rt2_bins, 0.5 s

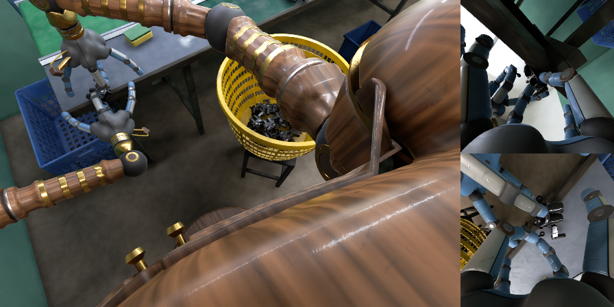R 764 25 793, 0 3 -100, 99 -14 -1, 0, tips 0 -9 163, 115 0 177, 0 10 163, -116 0 177. L 732 74 764, 100 0 0, 0 0 -100, 18, tips 0 19 177, 116 0 177, 0 -18 178, -116 0 177. Camera 87 -32 1379, 34 -23 -91, -56 -83 0

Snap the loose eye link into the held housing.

0 128 128 114 128 128 128 255 128 128 128 128 128 128 128 128 128 128 128 128 128 128 128 128 128 128 250 128 128 128 128 128 128 128 128 128 128 128 128
